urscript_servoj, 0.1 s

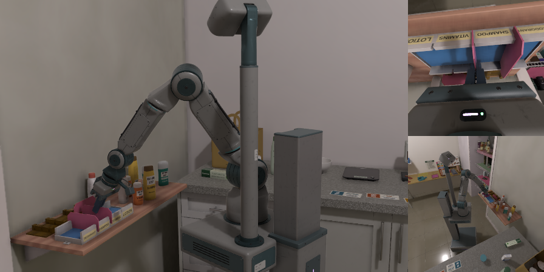R joints -77 29 -35 120 25 8 2, 448 362 994, 46 20 -87, -40 91 0, 2. Torso joints 573. Base. Camera -866 1088 1501, 71 -68 -17, -69 -72 -2
servoj([-1.3411, 0.5088, -0.6094, 2.0937, 0.4357, 0.1470, 0.0304])
rq_move(251)
set_torso([0.573])
set_base([0.000, 0.000, 0.0000])

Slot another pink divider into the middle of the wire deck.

servoj([-1.3369, 0.5114, -0.6053, 2.0926, 0.4368, 0.1457, 0.0293])
rq_move(218)
set_base([0.000, 0.000, 0.0001])
